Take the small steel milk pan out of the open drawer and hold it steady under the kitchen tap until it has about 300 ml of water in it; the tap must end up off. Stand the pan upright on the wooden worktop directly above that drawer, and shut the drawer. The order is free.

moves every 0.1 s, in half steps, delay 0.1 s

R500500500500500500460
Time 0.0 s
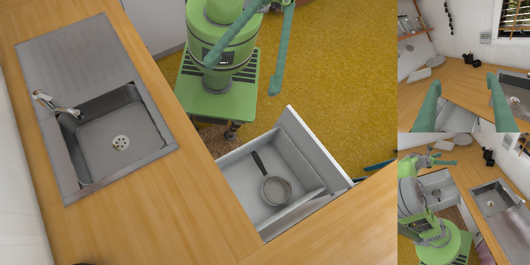C566 R521615332457550425413502550140e524534476

R492502502500502500460
R480508503502506499460
R458516507504510501500
R432526510504518501500
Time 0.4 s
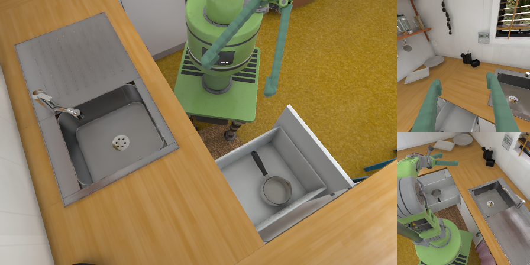C566 R518616333455551426415501553138e524534476

R413534515506524500460
R405538517509528502460
R401538518509530502460
R399538519506530500460
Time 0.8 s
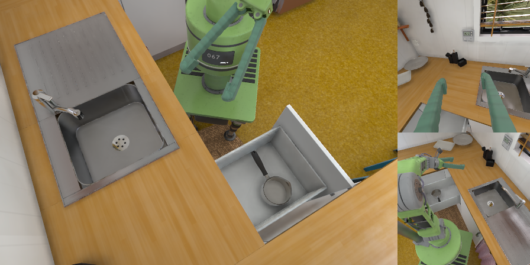C566 R500624336443554438425498567104e526534472

R399538519506532500460
R401538518507532502460
R403540518507532502461
R401538518506534500500
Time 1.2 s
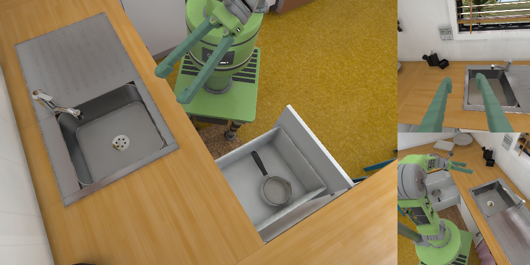C566 R478632341431557455443494582073e527535461

R399538519506534500500
R401538516506534500500
R403538518504534501500
R403538518502532501500
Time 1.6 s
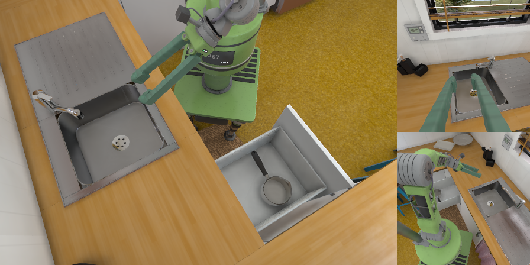C566 R456641345423559477465490593047e525537446

R401538518502532501500
R401538518502532501500
R403538518501532502500
R403538518499532502500
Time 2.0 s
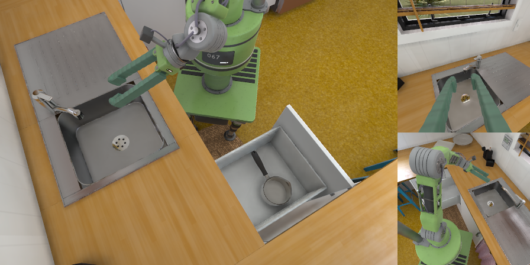C566 R434649349420560498488488599047e518543430

R403538518499530502500
R403538516499530502500
R403536516497528505500
R403538516495528505500
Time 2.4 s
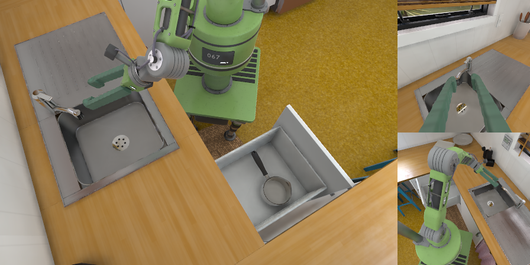C566 R413657353421559516512489599047e507552416

R403538518495526503500
R401538518493526504500
R403536516491524506500
R403538516491524506500
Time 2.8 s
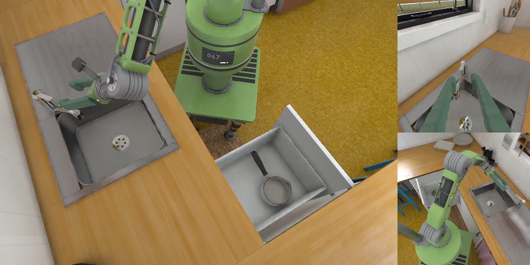C566 R389667358425559532535494593047e490567404

R411538516493522506500
R419538516493518506500
R436534515495512505500
R450534515497506505500
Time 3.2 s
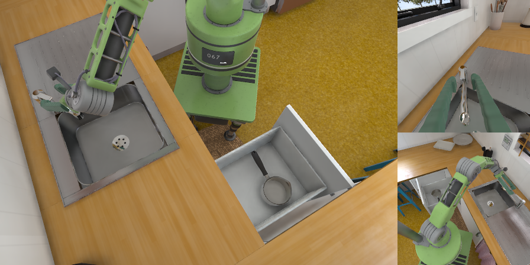C566 R373674362429558540548499587047e480578399

R461536517
R465538518
R471534516
R476528513
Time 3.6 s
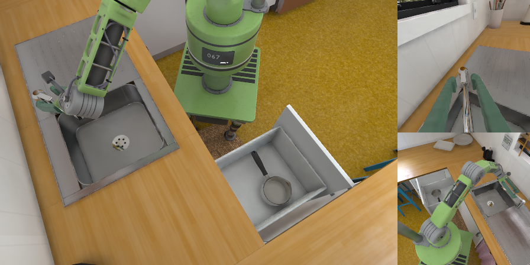C566 R364682366429557541550500587047e473585398

R485516506500500500500
hold
R500502500
R502500499500498500460
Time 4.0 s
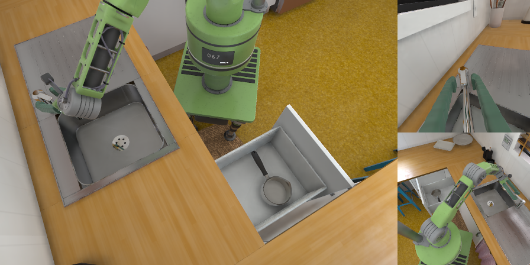C566 R362685367429557541550500587047e471588398

R500500500500500500460
R500500500500500500460
hold
R501500502500500500460
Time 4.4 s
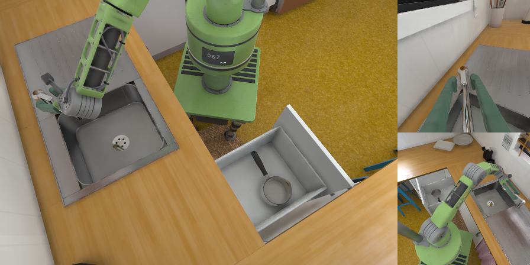C566 R362686367429557541550500587039e471588398

R500500500500500500465
hold
hold
hold
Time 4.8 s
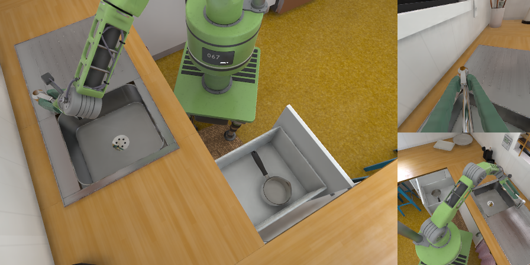C566 R362686367429557541550500587019e471587398

hold
hold
hold
R499494502495500491500
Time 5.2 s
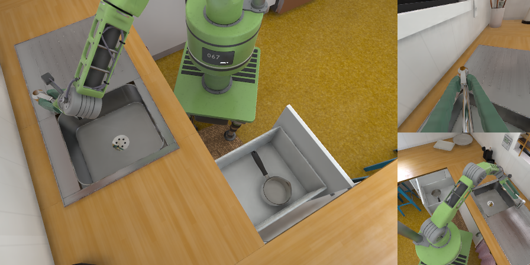C566 R362686367429557541550500587019e471587398

R495488503489500482500
R489480507485500475500
R486474510484500473500
R484476510486502477500
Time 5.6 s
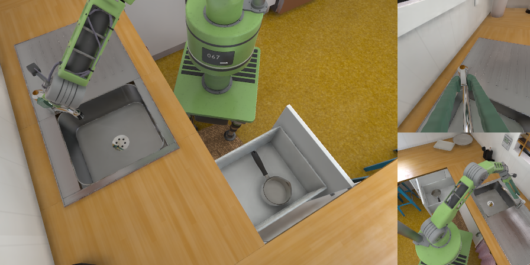C566 R361683367441573534549499587019e468582405

R484480509488502487500
R488486508495502495500
hold
hold
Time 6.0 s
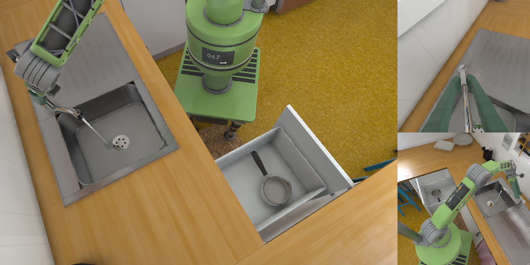C566 R360681368448580530549499587019e466581408

R491492505499502504528
hold
hold
hold
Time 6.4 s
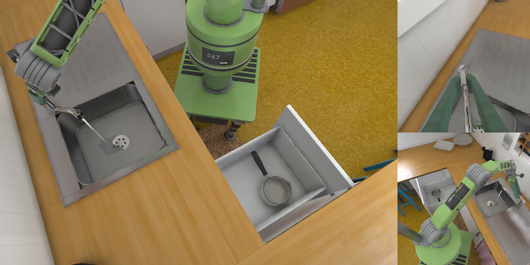C566 R359681368447579530549499587021e466581408

hold
hold
R502500499500500500500
hold
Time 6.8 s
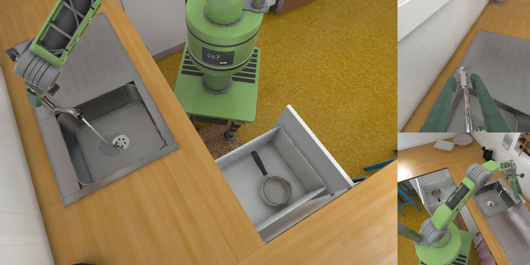C566 R359680369447579531550500587047e466581408

R500500500
hold
hold
R503486497
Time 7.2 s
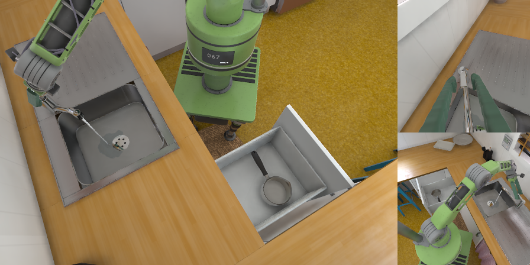C566 R359680369447579531550500587047e466581408

R511470495
R524446489500496500500
R541432485501492498500
R571444479503484495500
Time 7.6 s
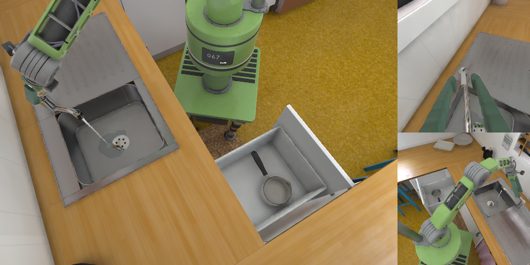C566 R362672367446579529548500588047e468577409

R594466473505476495500
R604478470507472494500
R606482469506470492500
R604486472506470492500
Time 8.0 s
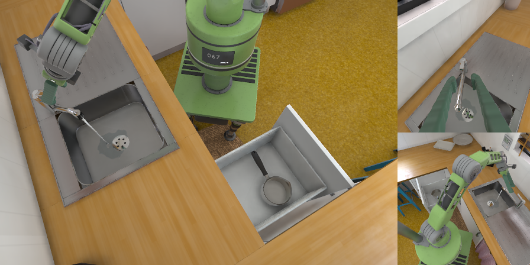C566 R383664361444580522530495595047e481564413

R607490473506470492509
R609498473506468490500
R607504475506466490500
R607510475506466490500
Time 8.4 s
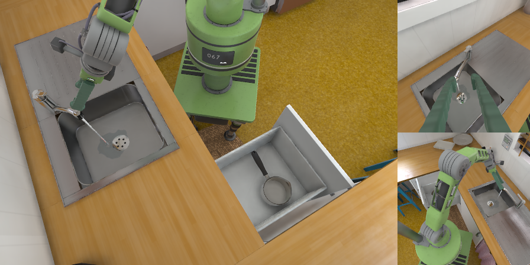C566 R406663354443582511506490599048e495553419

R608516477506466490500
R606524478506466492500
R604528480506466492500
R606530480506464490500
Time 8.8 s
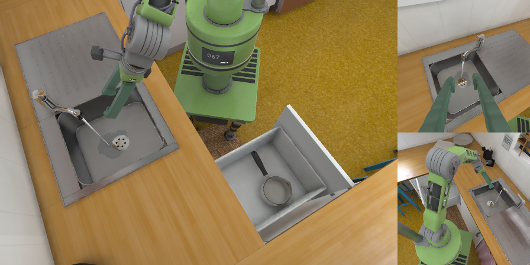C566 R429667349445584501479486597056e506547424

R606530480506464490500
R605530482506464492500
R604532480506462492500
R604532480504462491500
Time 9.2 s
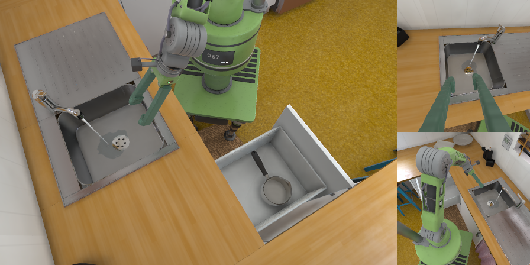C566 R453673345450586490453483587056e513544427

R605530482504464491500
R607530482504462493500
R606532480504462493500
R606532480502462493500
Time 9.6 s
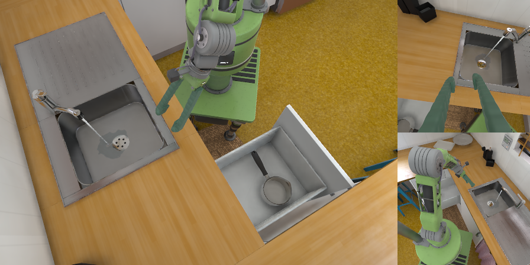C566 R476680340458589480430483569056e520543429

R604532480502462493500
R605530482502462493500
R607530482502464491500
R607532482500464492500
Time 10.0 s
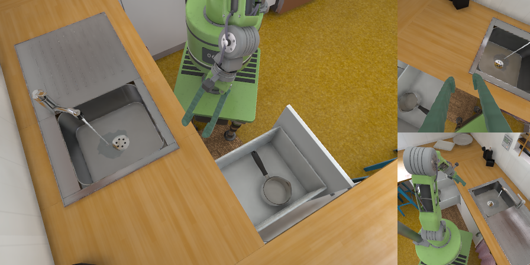C566 R499687336468590471413484547056e525543428

R606532480500464494500
R604532480500464494500
R605532482500464494500
R605536482500464492500
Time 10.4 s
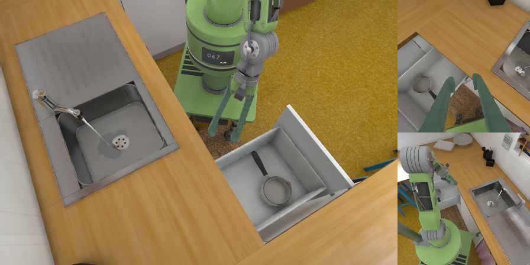C566 R522693332480591464403487522056e531545425

R604542480500466492500
R599550482500466494500
R595556485500466494500
R591562486500468494500
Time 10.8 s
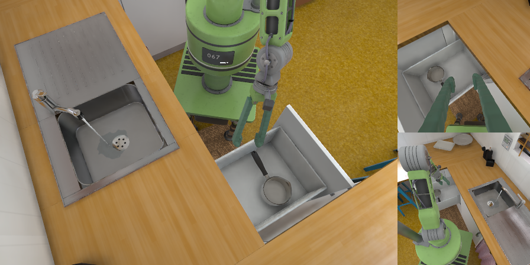C566 R544703328492592461401490496056e537549418

R588568487502470493500
R580578489502474493500
R572584489502476493500
R564590491503476495500
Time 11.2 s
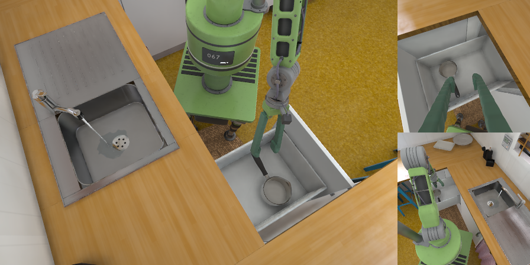C566 R563719325503593463403494475056e545558406

R558594493503478495500
R550598495503480495500
R542600495503482495500
R534598495503486495500
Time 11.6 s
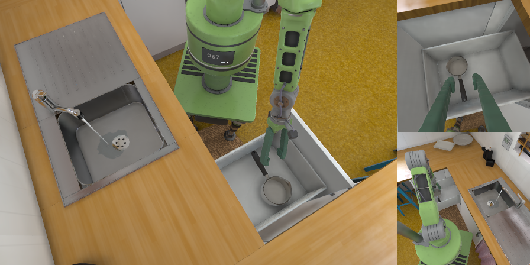C566 R575740324511594467408497460056e552573393

R526590495503490495500
R516566498501492496500
R510540497499494498500
R503516497
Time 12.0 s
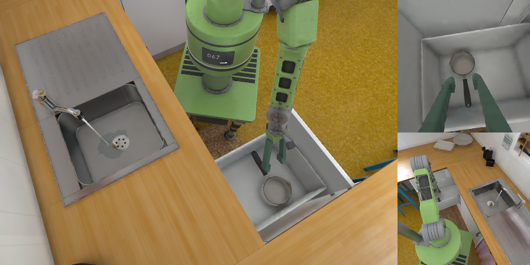C566 R580757323516594470412500453056e555589383

hold
hold
hold
R500510500
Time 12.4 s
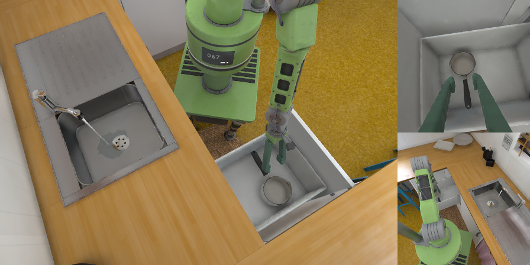C566 R580758323516594470412500453056e556591382

R499524498
R499546498
R499566498
R501584496
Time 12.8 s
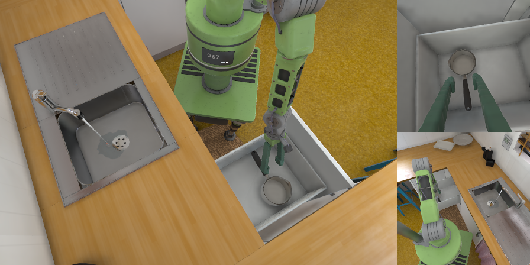C566 R580765323516594470412500453056e556596380

R501596496
R499592496
R500580494
R503566489
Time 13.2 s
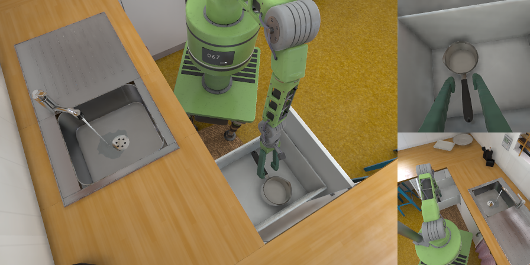C566 R580785322516594470412500453056e558613374

R507558486
R508552485
R508548485
R507538486
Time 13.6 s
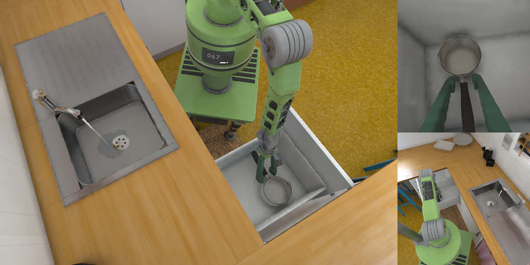C566 R582798319516594470412500453056e559627372

R506526490
R503512495
hold
hold
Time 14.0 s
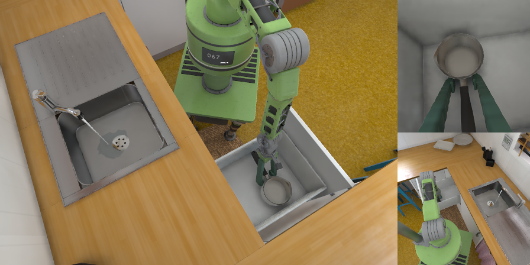C566 R583803317516594470412500453056e560633372

R500500500500500500460
R500500500500500500460
R500500500500500500460
hold
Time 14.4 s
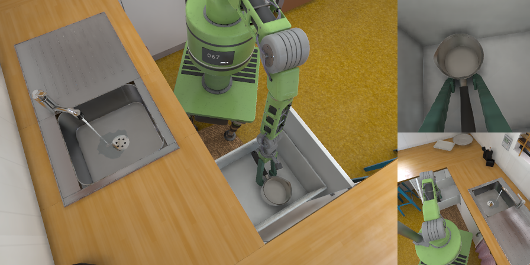C566 R583803317516594470412500453056e560633372

R500500500500500500460
R500500500500500500460
R500500500500500500460
hold
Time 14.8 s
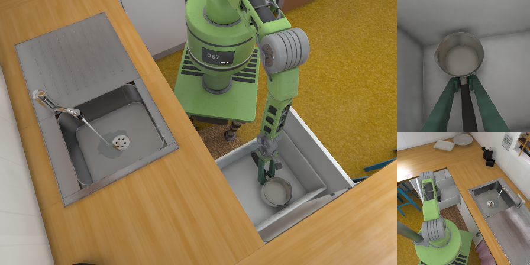C566 R583803318516594470412500453026e560633372

hold
hold
hold
hold
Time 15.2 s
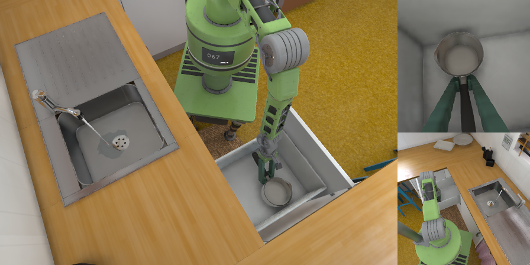C566 R583803318516594470412500453021e560633372

R500490500
R500476500
R501452498
R498430499499498498500
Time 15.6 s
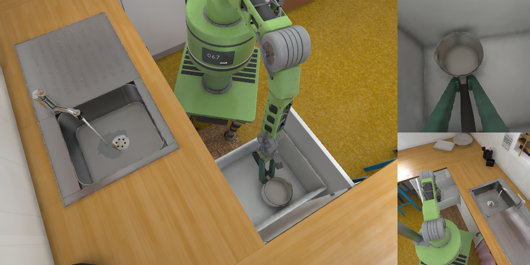C566 R583800318516594470412500453020e560631372

R496408499499496498500
R494396502500496500500
R490390503500496500500
R485392504500494500500
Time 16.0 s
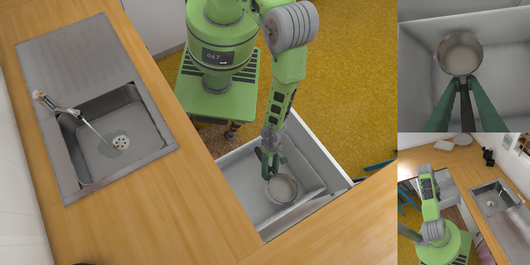C566 R582780318517594470413500450020e558614374

R477396508
R472398510499496498500
R467400509500496500500
R461404510502496499500
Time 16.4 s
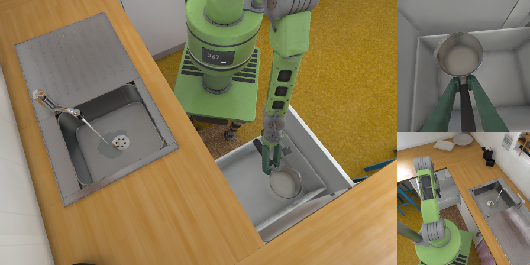C566 R577757319518594470415500447020e552593380

R459402511502496499500
R460400513502496499500
R460398513500496500500
R458398511
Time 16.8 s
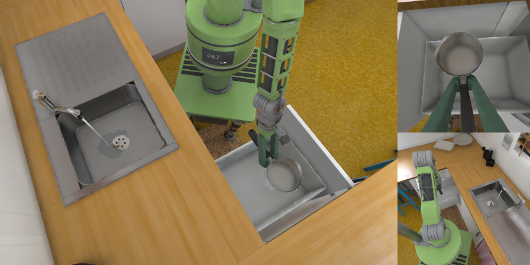C566 R568736322519594472417500444020e544576389

R458398511500498500500
R459400511500496500500
R463408510500496500500
R467420509500498500500
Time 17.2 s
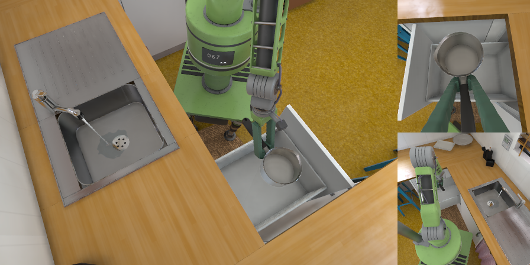C566 R560715325520594472419500442020e536560402

R477442506
R486464504
R494482502498498501500
hold
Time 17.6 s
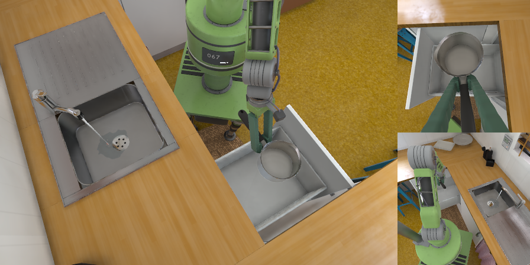C566 R555704326520594473419500441020e532553411

hold
hold
hold
hold
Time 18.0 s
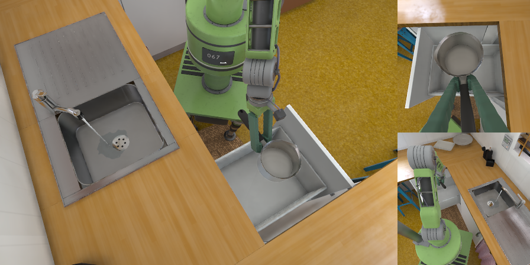C566 R555704326520594473419500441020e532553411

R501496498
hold
hold
hold
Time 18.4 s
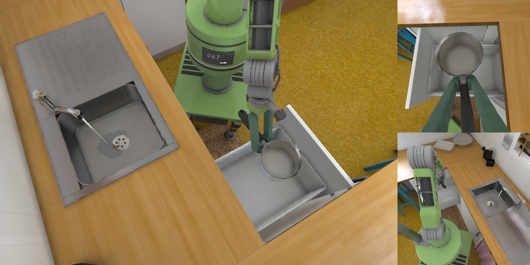C566 R555704326520594473419500441020e532553411

R488498503499502498500
R475498507499504498500
R454498512498508499500
R434498518498512499500
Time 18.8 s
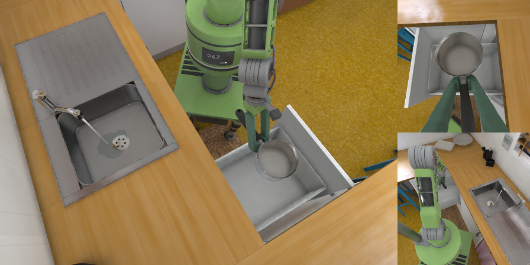C566 R551704327520594472418500442020e531552411

R416498525500514500500
R402502528500516500500
R398502530500518500500
R396500530501518502500
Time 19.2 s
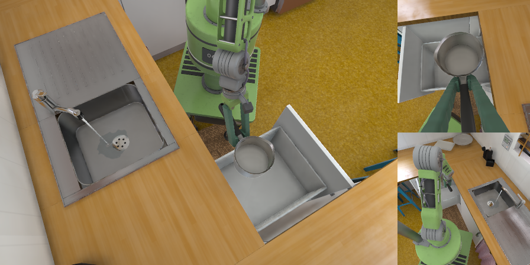C566 R533705333518594470412501452020e523550415

R396502530501518502500
R396502530501520502500
R394502531501520502500
R396500530501518502500
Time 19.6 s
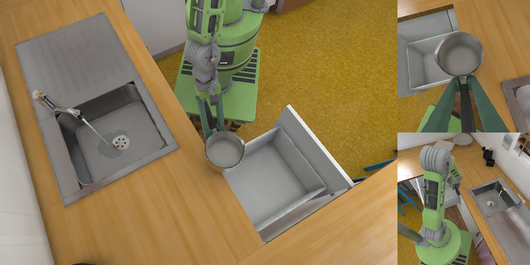C566 R510705339513594468406501465020e514549419

R396502530501518502500
R396502530499518502500
R396502530498518501500
R396502530500518500500
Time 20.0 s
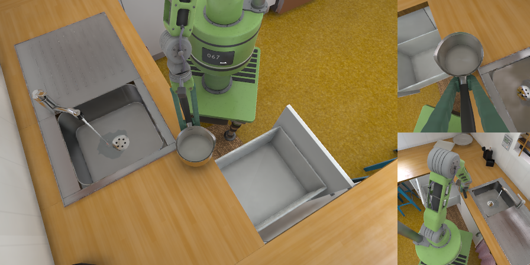C566 R487706346508594466403501478020e505548422

R396502528501520502500
R398500528501520502500
R398500528499518502500
R396500528499518502500
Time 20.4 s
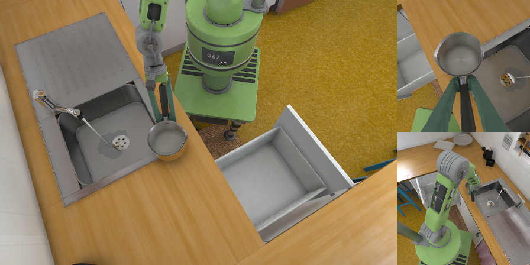C566 R465706352504594466400502492020e495550425

R396500530501520502500
R396500530501520502500
R396502528499518502500
R396500528499518502500
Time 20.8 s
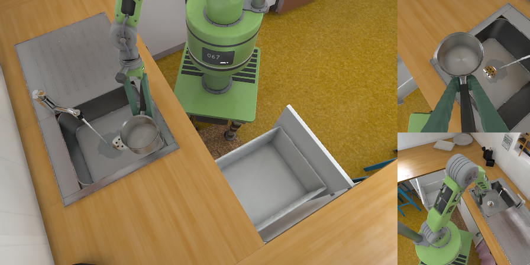C566 R442707359499594466400502506020e485552428

R398500528499518502500
R398500528499518502500
R400500527501518502500
R403498526501518502500
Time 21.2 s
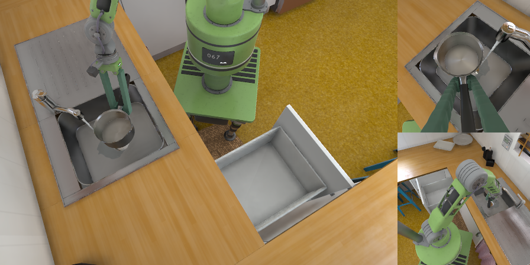C566 R419708366495594466402501519020e475556431

R419498522499514502500
R436498517497510503500
R458498513499508502500
R475498507
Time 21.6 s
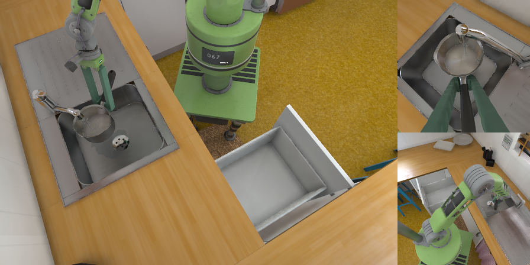C566 R402708371491594467404501529020e467561433

R488498501499502502500
R496498501
hold
hold
